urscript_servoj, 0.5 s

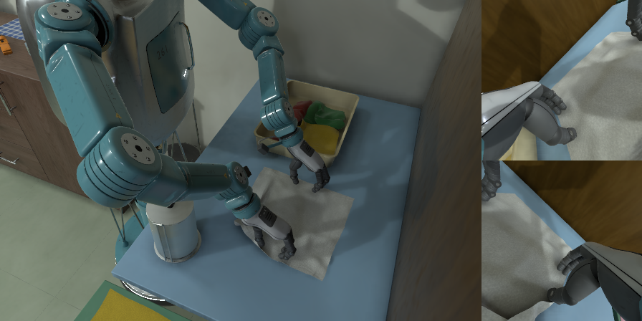R joints 78 49 -122 103 15 -53 110, 463 -281 817, 2 0 -100, 98 -20 2, 40, tips 15 19 125, 21 74 126, 4 75 125. L joints 63 1 -98 65 24 -56 78, 513 -57 816, 1 0 -100, -98 20 -1, 40, tips 15 -19 124, 21 -75 125, 4 -75 125. Torso joints 376. Base. Camera 519 -775 1582, -19 69 -70, 97 26 0
servoj([1.3526, 0.8583, -2.1359, 1.7955, 0.2594, -0.9273, 1.9131]) # right
rq_move(149) # right
set_thumb([0.015, 0.019, 0.125]) # right
set_index([0.021, 0.074, 0.126]) # right
set_middle([0.004, 0.075, 0.125]) # right
servoj([1.1032, 0.0114, -1.7153, 1.1345, 0.4261, -0.9781, 1.3641]) # left
rq_move(148) # left
set_thumb([0.015, -0.019, 0.124]) # left
set_index([0.021, -0.075, 0.125]) # left
set_middle([0.004, -0.075, 0.125]) # left
set_torso([0.376])
set_base([0.000, 0.000, 0.0000])

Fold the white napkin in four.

servoj([1.3445, 0.8556, -2.1338, 1.7856, 0.2546, -0.9224, 1.9156]) # right
rq_move(148) # right
servoj([1.0983, 0.0076, -1.7159, 1.1240, 0.4227, -0.9712, 1.3637]) # left
rq_move(147) # left
set_thumb([0.015, -0.020, 0.124]) # left
set_base([0.000, 0.000, -0.0004])
